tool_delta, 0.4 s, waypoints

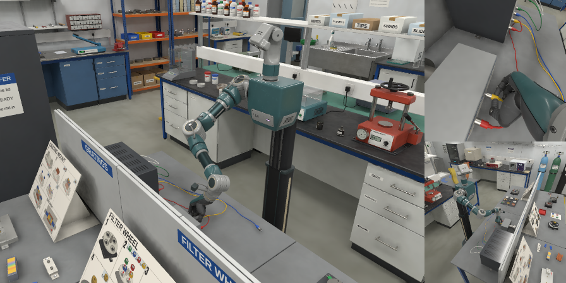R -68 917 1131, -16 89 -42, -56 27 78, 0, tips 17 35 105, 19 56 107, 6 45 62, -10 44 56, -22 42 51. Base. Camera 946, 0 42 91, 100 -1 0

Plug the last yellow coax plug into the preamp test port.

R510499503499502504501t504522486i505479484m500500500r499500500l500500500 B500500500
